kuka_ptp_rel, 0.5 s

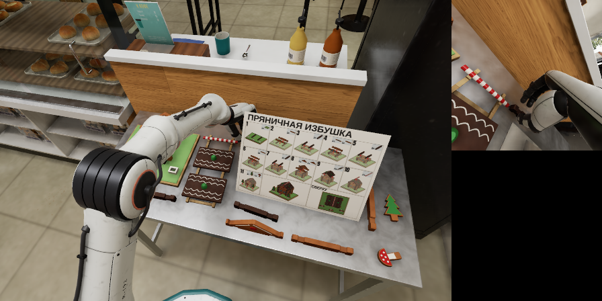R joints 19 39 84 -48 27 17, 752 -309 62, -11 -33 -94, 96 -29 -1, 26, tips 21 43 177, 34 90 178, 9 90 178, -14 57 94, -30 56 85. Torso joints 528. Base. Camera 96 -279 837, 60 5 -80, -3 -100 -9

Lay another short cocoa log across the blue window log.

PTP_REL {A1 -0.20, A2 1.99, A3 0.80, A4 -5.85, A5 -2.48, A6 7.52}
GRIP(22.1)
SET_thumb({thumb_x -0.1, thumb_y 4.0, thumb_z 0.0})
SET_index({index_x 0.0, index_y -3.0, index_z 0.0})
SET_middle({middle_x 0.0, middle_y -2.0, middle_z 0.0})
